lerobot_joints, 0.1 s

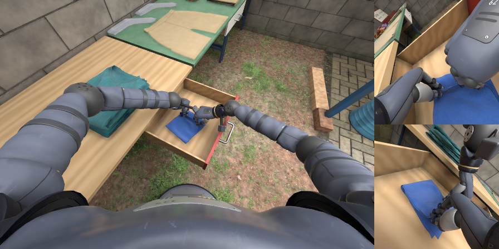R joints 40 32 -67 77 87 -38 -52, 517 -63 699, 5 16 -99, 30 94 16, 0, tips 15 38 125, 23 49 125, 6 49 126, -10 43 56, -22 42 51. L joints 70 14 -113 69 48 -38 61, 581 17 697, -10 4 -99, -91 39 11, 0, tips 16 -42 126, 27 -50 126, 6 -51 127, -10 -43 56, -22 -42 51. Torso joints 686. Base. Head 0 60. Camera 116 0 1380, 50 0 -87, 0 -100 0
{"right_j1.pos": 39.7, "right_j2.pos": 31.8, "right_j3.pos": -66.9, "right_j4.pos": 77.3, "right_j5.pos": 86.9, "right_j6.pos": -38.5, "right_j7.pos": -51.8, "right_grip.pos": 0, "right_thumb_x.pos": 15.3, "right_thumb_y.pos": 38.2, "right_thumb_z.pos": 124.8, "right_index_x.pos": 23.5, "right_index_y.pos": 48.8, "right_index_z.pos": 125.3, "right_middle_x.pos": 5.7, "right_middle_y.pos": 49.3, "right_middle_z.pos": 126.1, "right_ring_x.pos": -10.4, "right_ring_y.pos": 42.6, "right_ring_z.pos": 56.0, "right_little_x.pos": -21.9, "right_little_y.pos": 41.7, "right_little_z.pos": 51.1, "left_j1.pos": 70.3, "left_j2.pos": 13.8, "left_j3.pos": -113.0, "left_j4.pos": 69.3, "left_j5.pos": 48.2, "left_j6.pos": -37.7, "left_j7.pos": 61.1, "left_grip.pos": 0, "left_thumb_x.pos": 15.6, "left_thumb_y.pos": -41.9, "left_thumb_z.pos": 125.7, "left_index_x.pos": 27.1, "left_index_y.pos": -50.0, "left_index_z.pos": 125.7, "left_middle_x.pos": 6.3, "left_middle_y.pos": -50.8, "left_middle_z.pos": 127.0, "left_ring_x.pos": -9.8, "left_ring_y.pos": -42.7, "left_ring_z.pos": 55.5, "left_little_x.pos": -22.0, "left_little_y.pos": -42.1, "left_little_z.pos": 50.6, "t1.pos": 686.0, "forward.pos": 0.0, "left.pos": 0.0, "turn_left.pos": 0.0, "pan.pos": 0.1, "tilt.pos": 60.0}

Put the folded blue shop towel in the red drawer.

{"right_j1.pos": 39.8, "right_j2.pos": 31.8, "right_j3.pos": -67.2, "right_j4.pos": 77.2, "right_j5.pos": 86.3, "right_j6.pos": -38.7, "right_j7.pos": -51.1, "right_grip.pos": 0, "right_thumb_x.pos": 19.4, "right_thumb_y.pos": 71.7, "right_thumb_z.pos": 108.2, "right_index_x.pos": 18.5, "right_index_y.pos": 32.3, "right_index_z.pos": 118.3, "right_middle_x.pos": 4.4, "right_middle_y.pos": 33.1, "right_middle_z.pos": 115.9, "right_ring_x.pos": -10.1, "right_ring_y.pos": 42.2, "right_ring_z.pos": 56.1, "right_little_x.pos": -21.3, "right_little_y.pos": 41.0, "right_little_z.pos": 51.4, "left_j1.pos": 70.3, "left_j2.pos": 14.0, "left_j3.pos": -113.0, "left_j4.pos": 69.2, "left_j5.pos": 48.0, "left_j6.pos": -37.4, "left_j7.pos": 61.0, "left_grip.pos": 0, "left_thumb_x.pos": 19.6, "left_thumb_y.pos": -79.0, "left_thumb_z.pos": 107.1, "left_index_x.pos": 17.8, "left_index_y.pos": -32.4, "left_index_z.pos": 117.4, "left_middle_x.pos": 3.6, "left_middle_y.pos": -32.2, "left_middle_z.pos": 115.0, "left_ring_x.pos": -10.2, "left_ring_y.pos": -42.3, "left_ring_z.pos": 55.8, "left_little_x.pos": -21.6, "left_little_y.pos": -42.1, "left_little_z.pos": 50.6, "t1.pos": 685.9, "forward.pos": 0.0, "left.pos": 0.0, "turn_left.pos": 0.0, "pan.pos": 0.0, "tilt.pos": 60.0}
